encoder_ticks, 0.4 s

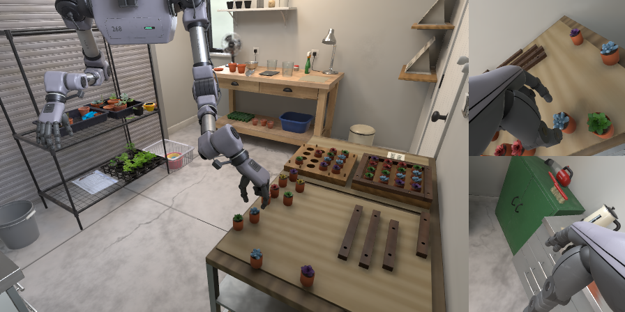R joints -41 8 139 2 -61 7, 259 -290 214, 0 -1 -100, 100 0 0, 96, tips 15 -12 123, 26 105 124, 5 106 125, -16 106 122, -40 102 103. L joints 18 6 57 -31 -59 71, 538 409 89, 0 0 -100, -50 -87 0, 29, tips 15 -16 124, 23 -77 126, 5 -44 74, -11 -40 66, -27 -37 59. Torso joints 789. Base. Camera 1235 317 622, -88 4 -46, 5 100 -2
1584,2142,3626,2068,1355,2129,96,15,-12,123,26,105,124,5,106,125,-16,106,122,-40,102,103,2256,2111,2696,1697,1378,2861,29,15,-16,124,23,-77,126,5,-44,74,-11,-40,66,-27,-37,59,789,0,0,2048

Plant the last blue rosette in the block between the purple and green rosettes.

1583,2144,3627,2068,1355,2129,96,15,-12,123,26,105,124,5,106,125,-16,106,122,-40,102,103,2254,2111,2685,1694,1390,2871,29,15,-16,124,23,-77,126,5,-44,74,-11,-40,65,-27,-37,59,789,0,0,2048
